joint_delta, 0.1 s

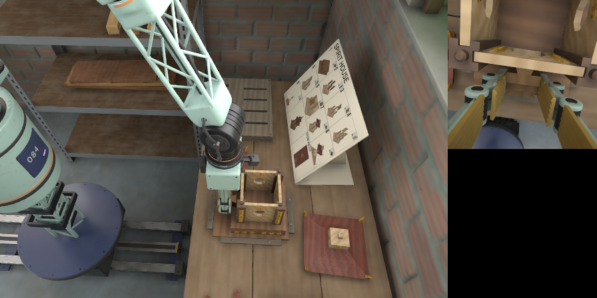R joints 10 49 106 2 24 -12, 774 -130 71, 0 1 -100, 0 -100 -1, 47. Torso joints 202. Camera 812 -578 941, -5 59 -81, 100 6 -2

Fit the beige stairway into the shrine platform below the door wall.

R498501504492491510490
